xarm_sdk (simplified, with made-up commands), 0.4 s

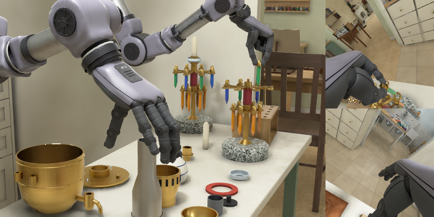R 600 -440 270, 0 0 -100, 100 0 0, 96, tips 15 -12 123, 26 105 124, 5 106 125, -16 106 122, -40 102 103. L 546 353 317, 0 0 -100, -74 -67 0, 0, tips 14 -34 124, 21 -55 125, 5 -44 63, -12 -42 56, -28 -39 51. Base. Camera 989 -1107 506, -45 86 -22, 88 47 1
right.set_servo_cartesian([600.1, -440.1, 270.4, 180.0, 0.0, 90.0])
right.set_gripper_position(850)
right.move_thumb(15.0, -12.0, 123.1)
right.move_index(25.9, 105.4, 124.4)
right.move_middle(5.0, 106.3, 125.3)
right.move_ring(-16.1, 106.2, 121.7)
right.move_little(-39.7, 102.0, 103.2)
left.set_servo_cartesian([546.3, 352.7, 316.9, -179.8, 0.1, -48.1])
left.set_gripper_position(2)
left.move_thumb(14.0, -34.5, 123.9)
left.move_index(21.1, -55.0, 125.1)
left.move_middle(5.0, -44.4, 63.1)
left.move_ring(-11.7, -42.0, 55.6)
left.move_little(-27.5, -39.2, 51.3)
base.move(0.0, 0.0, 0.0)

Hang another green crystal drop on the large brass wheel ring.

right.set_servo_cartesian([600.0, -440.1, 270.3, 180.0, 0.0, 90.0])
left.set_servo_cartesian([545.2, 353.2, 311.8, -180.0, 0.1, -48.1])
left.set_gripper_position(0)
left.move_thumb(19.1, -47.5, 119.9)
left.move_index(20.2, -41.8, 120.4)
left.move_middle(5.0, -44.4, 63.0)
left.move_ring(-11.7, -43.0, 55.6)
left.move_little(-27.5, -40.2, 50.3)
